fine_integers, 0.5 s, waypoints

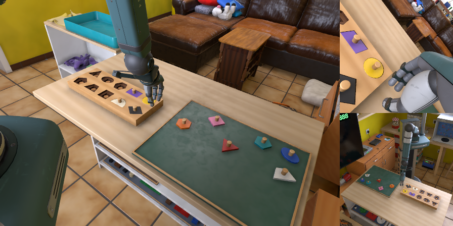R 495 -301 86, -2 -3 -100, 83 -55 0, 23, tips 15 28 124, 24 65 125, 6 66 125. Base. Camera -134 -208 559, 74 -18 -64, -20 -98 5
49495,-30057,8609,27563,14816,-501,2257,1512,2801,12397,2388,6532,12491,631,6585,12517,0,0,0

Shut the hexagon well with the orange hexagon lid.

43703,-39493,7209,27536,13744,-1929,2193,1523,2732,12406,2386,6469,12484,629,6593,12514,-5,-1,-5
